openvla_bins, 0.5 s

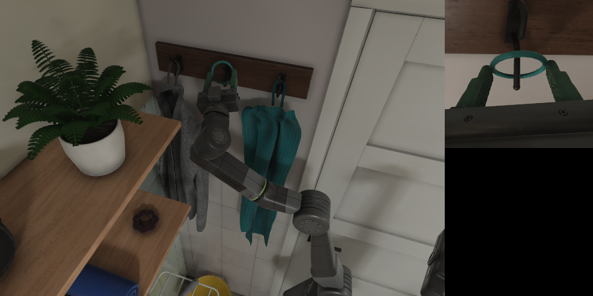R -1 -211 901, 10 -87 48, -95 5 30, 65. Camera 2275, 0 -71 -70

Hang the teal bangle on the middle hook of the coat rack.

132 135 154 114 125 131 127
